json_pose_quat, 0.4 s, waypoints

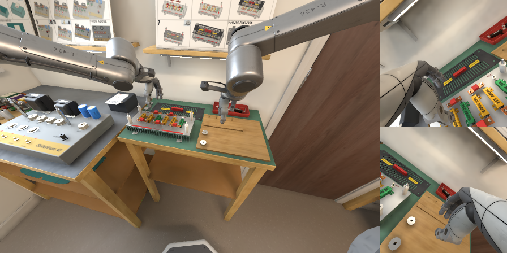R 534 -168 123, 0 0 -100, 95 -31 0, 32, tips 15 27 134, 26 75 135, 7 75 135, -11 44 71. L 676 113 127, -1 0 -100, -95 31 1, 73, tips 11 -7 134, 25 -100 136, 7 -92 135, -11 -44 71. Base. Head -5 41. Camera 139 -7 421, 75 -6 -65, -8 -100 0
{"right": {"position": [0.534, -0.168, 0.123], "rotation": [0.000, 0.809, 0.588, 0.001], "gripper": 0.032, "thumb": [0.015, 0.027, 0.134], "index": [0.026, 0.075, 0.135], "middle": [0.007, 0.075, 0.135], "ring": [-0.011, 0.044, 0.071]}, "left": {"position": [0.676, 0.113, 0.127], "rotation": [0.005, 0.588, -0.809, -0.003], "gripper": 0.073, "thumb": [0.011, -0.007, 0.134], "index": [0.025, -0.100, 0.136], "middle": [0.007, -0.092, 0.135], "ring": [-0.011, -0.044, 0.071]}, "base": [0.000, 0.000, 0.000], "head": [-0.082, 0.708]}

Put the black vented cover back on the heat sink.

{"right": {"position": [0.533, -0.169, 0.123], "thumb": [0.014, 0.027, 0.134], "ring": [-0.011, 0.044, 0.072]}, "left": {"position": [0.747, 0.028, 0.109], "rotation": [0.001, 0.588, -0.809, 0.000], "gripper": 0.042, "thumb": [0.013, -0.022, 0.134], "index": [0.025, -0.082, 0.136], "middle": [0.007, -0.074, 0.135]}}
